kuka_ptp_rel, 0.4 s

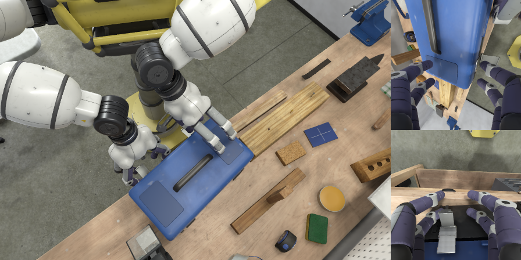R joints 128 16 -122 109 110 -54 -40, 639 -16 58, 21 12 -97, -51 86 0, 64, tips 29 -43 235, 29 46 234, -29 46 234, -29 -46 234. L joints 142 18 -122 115 -69 85 -65, 589 218 192, 26 42 -87, -74 -49 -46, 135, tips 29 82 235, 29 -78 235, -29 -79 235, -29 81 235. Torso joints 550. Camera 908 97 1033, -37 9 -93, 18 98 2

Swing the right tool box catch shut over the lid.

R: PTP_REL {A1 0.60, A2 0.86, A3 -0.55, A4 1.18, A5 0.04, A6 0.66, A7 -1.07}
R: GRIP(50.7)
R: SET_thumb({thumb_x 0.0, thumb_y 8.2, thumb_z -0.5})
R: SET_index({index_x 0.0, index_y -5.1, index_z -0.5})
R: SET_middle({middle_x 0.0, middle_y -5.1, middle_z -0.5})
R: SET_ring({ring_x 0.0, ring_y 5.2, ring_z -0.5})
L: PTP_REL {A1 -1.54, A2 5.82, A3 3.98, A4 -1.59, A5 7.36, A6 -0.60, A7 -5.61}
L: GRIP(133.9)
L: SET_thumb({thumb_x 0.0, thumb_y -2.3, thumb_z 0.0})
L: SET_ring({ring_x 0.0, ring_y 0.0, ring_z 1.0})
